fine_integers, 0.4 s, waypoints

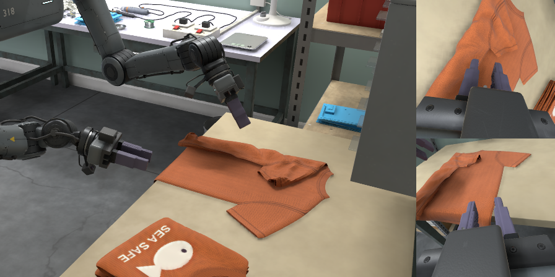R 474 -100 802, 93 28 -23, 29 -96 0, 29. L 641 113 849, 63 -19 -75, 34 -80 49, 24. Base. Camera 971 -899 1366, -34 81 -47, 91 41 4
47366,-9965,80191,-23133,-3379,-18214,2883,64090,11279,84862,25293,7077,8357,2382,0,0,0

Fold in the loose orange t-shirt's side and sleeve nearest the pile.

45151,-9048,74485,-20179,-3883,-20078,2883,71195,8226,83516,24510,10327,5804,2382,2,-12,0
